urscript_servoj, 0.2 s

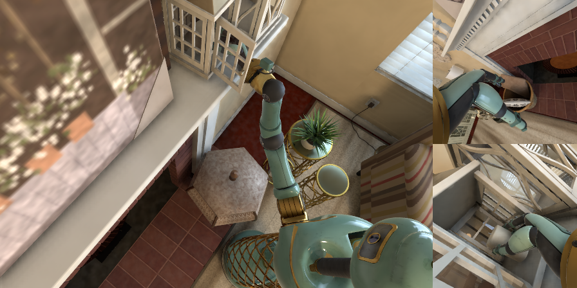R joints 153 62 108 58 -153 -73 105, 310 -563 1596, 95 -27 17, -26 -96 -6, 21, tips 12 22 107, 21 77 108, 5 33 54. L joints 142 2 -1 23 1 -82 -2, 503 184 1352, 0 0 -100, -100 0 0, 81, tips 13 10 103, 18 -89 104, 3 -90 105. Torso joints 797. Camera 415 -85 2100, -14 -37 -92, -98 16 9
servoj([2.6697, 1.0757, 1.8935, 1.0069, -2.6618, -1.2757, 1.8393]) # right
rq_move(189) # right
set_thumb([0.012, 0.022, 0.107]) # right
set_index([0.021, 0.077, 0.108]) # right
set_middle([0.005, 0.033, 0.054]) # right
servoj([2.4817, 0.0291, -0.0240, 0.4048, 0.0168, -1.4319, -0.0360]) # left
rq_move(0) # left
set_thumb([0.013, 0.010, 0.103]) # left
set_index([0.018, -0.089, 0.104]) # left
set_middle([0.003, -0.090, 0.105]) # left
set_torso([0.797])

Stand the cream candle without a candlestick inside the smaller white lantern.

servoj([2.6685, 1.0778, 1.8934, 1.0085, -2.6608, -1.2755, 1.8398]) # right
rq_move(179) # right
set_thumb([0.013, 0.019, 0.106]) # right
set_index([0.018, 0.081, 0.107]) # right
servoj([2.4800, 0.0289, -0.0240, 0.4009, 0.0168, -1.4339, -0.0358]) # left
